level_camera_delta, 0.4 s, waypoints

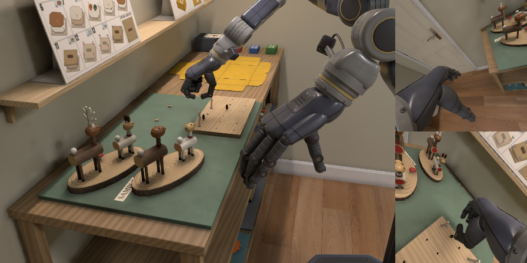R -14 456 1115, -6 100 0, -100 -6 -6, 5, tips 18 32 107, 18 62 108, 6 43 74, -10 41 66, -22 39 60. L 124 332 512, 0 100 0, 99 0 12, 96, tips 15 12 123, 21 -106 124, 4 -106 125, -13 -107 122, -28 -104 102. Base. Camera 565, -2 45 89, 100 3 0

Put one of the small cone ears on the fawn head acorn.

R510529524500485501499t500500500i500500500m500500500r500500500l500500500 L500500500 B500500500
